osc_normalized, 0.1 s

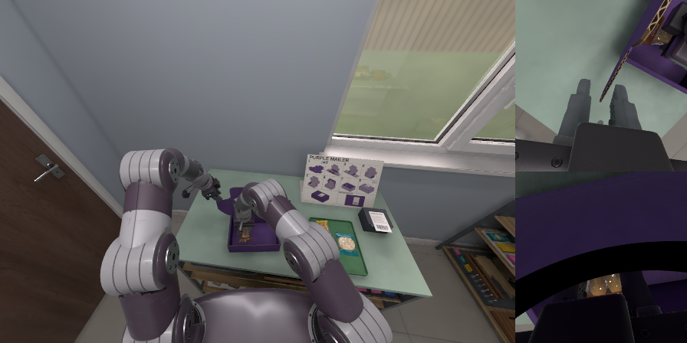R 458 57 63, 0 -1 -100, 0 -100 1, 36. L 534 179 244, 23 -24 -95, -94 -31 -15, 24. Base. Camera 26 1 881, 73 -1 -69, -1 -100 0

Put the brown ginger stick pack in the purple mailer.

[-0.001, -0.002, -0.046, 0.000, 0.000, 0.000, 0.25, 0.000, 0.000, 0.000, 0.000, 0.000, 0.000, 0.50, 0.000, 0.000, 0.000]
